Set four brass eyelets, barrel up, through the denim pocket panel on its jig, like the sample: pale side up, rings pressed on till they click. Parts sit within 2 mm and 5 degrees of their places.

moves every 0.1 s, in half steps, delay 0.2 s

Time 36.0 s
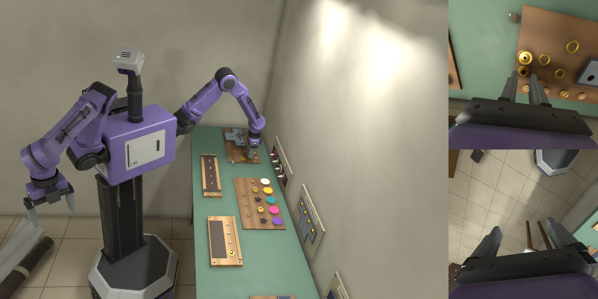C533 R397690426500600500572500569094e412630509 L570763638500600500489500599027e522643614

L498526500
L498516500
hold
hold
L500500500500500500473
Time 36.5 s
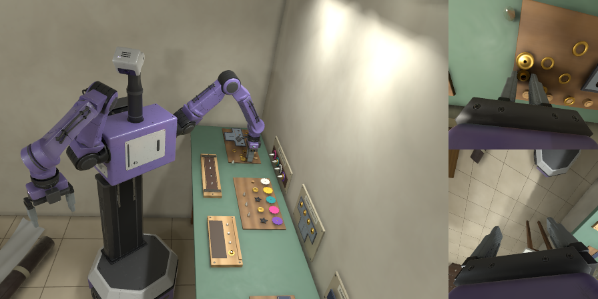C533 R398690426500600500572500569094e412630509 L570767638500600500489500599027e525646614

hold
L500500500
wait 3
L500480500
L500458498
L498426484e465464453
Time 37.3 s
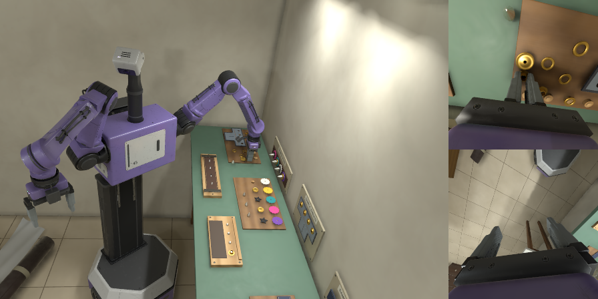C533 R398690426500600500572500569094e412630509 L570767638500600500489500599013e524646614

R498500500 L497408464e458458425
L494412430e456460401
L490432398e454466401
L489462374
L487484362
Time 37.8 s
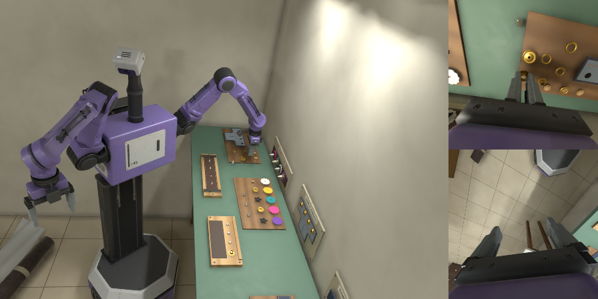C533 R397690427500600500572500569094e412630509 L569753632501600500489500599013e516638600

L487496358
L485500358
L483502358
L479502357
L477502357
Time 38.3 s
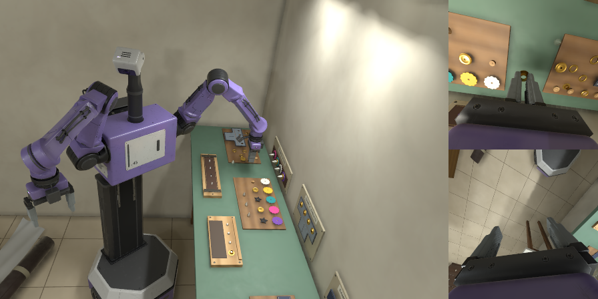C533 R398690427500600500572500569094e412630509 L567750604500600501489499599013e508636584

L475500357
L475500357
L473500357
L473500357
L471500357
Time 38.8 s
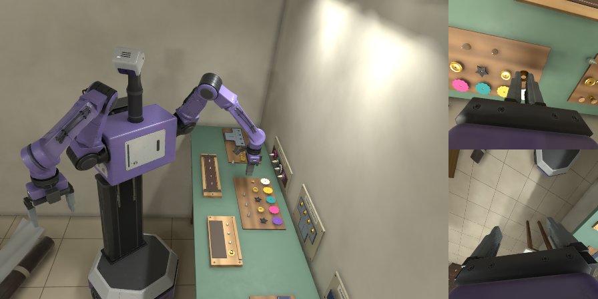C533 R397690427500600500572500569094e412630509 L562750576500600501489499599013e500637571

L471500357e471516459
L469500359e485510476
L469500359e498508488
L469500359e506510490
L469500359e514514488
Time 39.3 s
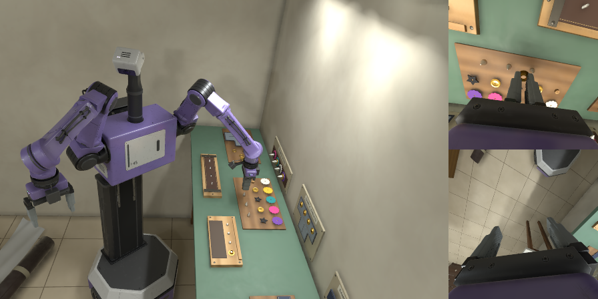C533 R397690426500600500572500569094e412630509 L556750547500600501489499599013e494640563

L469500359e516518482
L467498359e520524478
L467498359e523530473
L467498359e523538467
L469500359e525544463
